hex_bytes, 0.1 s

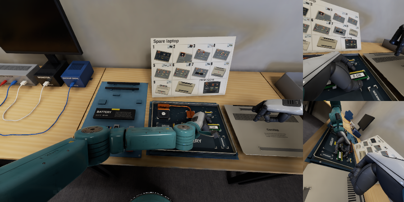R 427 433 261, -12 99 7, -84 -14 53, 0, tips 21 44 81, 18 48 125, 6 43 75. L 269 506 267, 77 64 -3, -5 1 -100, 23, tips 16 -21 124, 15 -73 125, 7 -43 72. Base. Camera 529, 0 77 63, 100 0 0

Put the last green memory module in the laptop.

800800800800800800FFF800800800800800800800800800800800800800800800B7B7F780E809800800800800800800800800800
